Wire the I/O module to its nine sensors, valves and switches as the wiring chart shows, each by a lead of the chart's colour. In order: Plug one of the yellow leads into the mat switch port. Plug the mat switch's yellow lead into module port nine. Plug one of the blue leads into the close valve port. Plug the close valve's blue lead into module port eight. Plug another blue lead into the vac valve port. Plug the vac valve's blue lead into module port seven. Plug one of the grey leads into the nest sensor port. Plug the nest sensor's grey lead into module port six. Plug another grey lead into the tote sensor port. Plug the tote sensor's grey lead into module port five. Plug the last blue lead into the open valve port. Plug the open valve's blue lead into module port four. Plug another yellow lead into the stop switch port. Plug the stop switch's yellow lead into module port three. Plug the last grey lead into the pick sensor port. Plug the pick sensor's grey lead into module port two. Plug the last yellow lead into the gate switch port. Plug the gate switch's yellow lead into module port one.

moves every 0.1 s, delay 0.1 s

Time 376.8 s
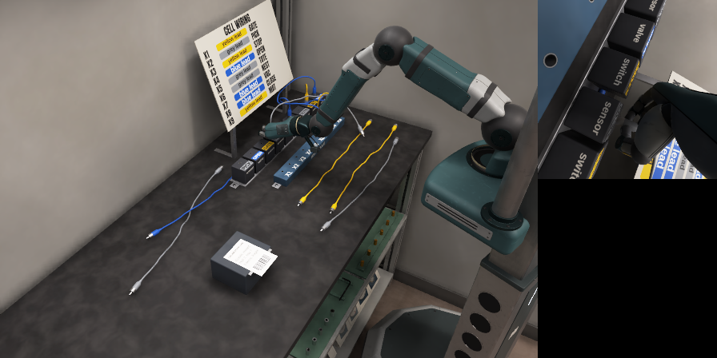C539 R498737607475545586404499472001t517534606i519556608m507545563e576635547

R501499500
R502499500
hold
hold
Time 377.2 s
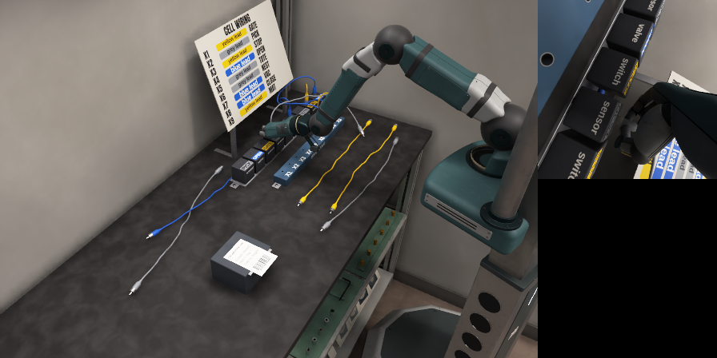C539 R498737607475546586404500472002t518534606i519556608m507545563e577634546

R501500500
Rt501510494i503487492
Rt500504498i501495498
Rt500499500i500501500
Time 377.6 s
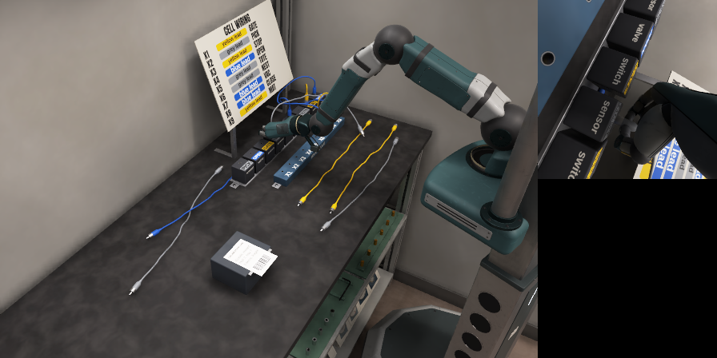C539 R498737607475545586404500472002t518534606i519556608m507545563e577634546

Rt500496501i500503500
Rt500494500i500504499
Rt499490499i499512499m500499505
Rt499493500i498513499m500498507
